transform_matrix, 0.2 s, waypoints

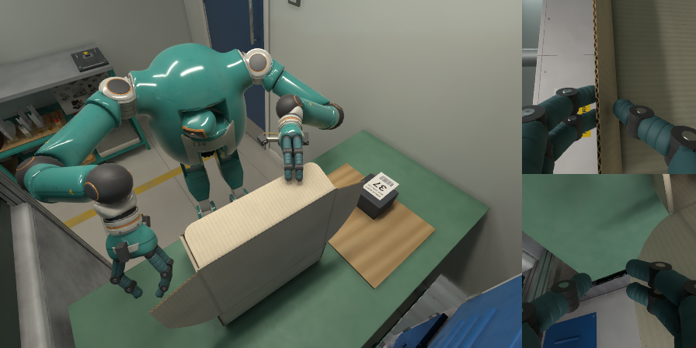R 633 -265 268, 48 -9 -87, 25 97 4, 30, tips 0 -24 146, 12 23 147, -12 23 147. L 583 91 383, 90 -43 -10, -7 9 -99, 9, tips 0 12 144, 12 -16 147, -12 -12 146. Base. Camera 886 -110 808, -61 25 -75, 41 91 -3
right matrix: -0.838 0.253 0.483 0.633 0.241 0.967 -0.088 -0.265 -0.489 0.042 -0.871 0.268; gripper: 0.030; thumb: 0.000 -0.024 0.146; index: 0.012 0.023 0.147; middle: -0.012 0.023 0.147
left matrix: -0.436 -0.065 0.897 0.583 -0.898 0.086 -0.431 0.091 -0.049 -0.994 -0.096 0.383; gripper: 0.009; thumb: 0.000 0.012 0.144; index: 0.012 -0.016 0.147; middle: -0.012 -0.012 0.146
base: 0.000 0.000 0.000

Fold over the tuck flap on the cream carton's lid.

right matrix: -0.838 0.258 0.481 0.633 0.246 0.965 -0.089 -0.266 -0.488 0.044 -0.872 0.267; index: 0.012 0.024 0.147
left matrix: -0.437 -0.072 0.896 0.582 -0.898 0.080 -0.432 0.091 -0.041 -0.994 -0.099 0.385; gripper: 0.030; thumb: 0.000 0.023 0.145; index: 0.012 -0.025 0.146; middle: -0.012 -0.023 0.146
base: -0.001 0.000 0.000
